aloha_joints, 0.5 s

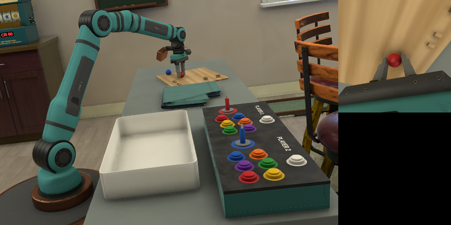R joints -39 29 80 0 71 -94, 730 549 770, 0 -1 -100, -73 -69 1, 34. Base. Camera 393 -1473 1238, 11 94 -32, 98 -16 -12
[-0.688, 0.512, 1.394, -0.003, 1.236, -1.639, 0.31, 0.000, 0.000, 0.000]

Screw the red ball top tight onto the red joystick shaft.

[-0.667, 0.459, 1.329, -0.003, 1.354, -1.660, 0.26, 0.000, 0.000, 0.000]
